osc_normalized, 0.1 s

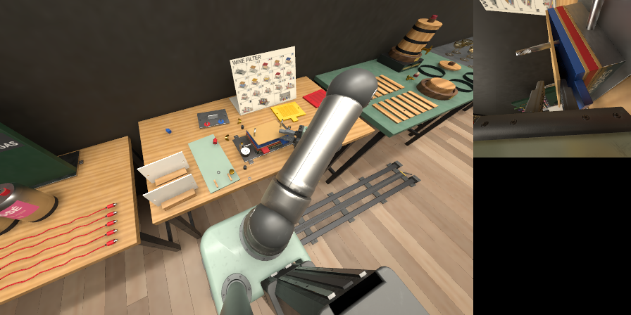R 389 -297 95, 75 64 -16, -21 1 -98, 24. Base. Camera -3 121 676, 51 -23 -83, -41 -91 0

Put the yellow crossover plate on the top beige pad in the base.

[-0.035, -0.031, 0.000, 0.000, 0.000, 0.000, 0.56, 0.000, 0.000, 0.000]
